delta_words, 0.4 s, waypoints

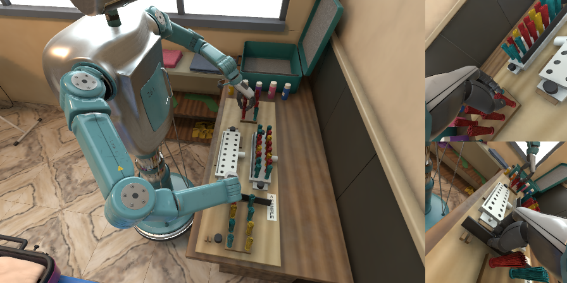R 57 774 437, 0 100 0, 27 0 96, 0, tips 15 38 124, 21 53 126, 4 54 125. L 154 718 877, 0 100 0, -93 0 36, 12, tips 16 -33 124, 22 -60 126, 3 -60 125. Base. Camera 1628, -1 74 67, 100 1 0

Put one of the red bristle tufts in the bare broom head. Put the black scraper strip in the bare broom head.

R up 33 away 5 cw 2t501514495i499490496m500495498 L right 0 close 12t501482494i499512496m501506497
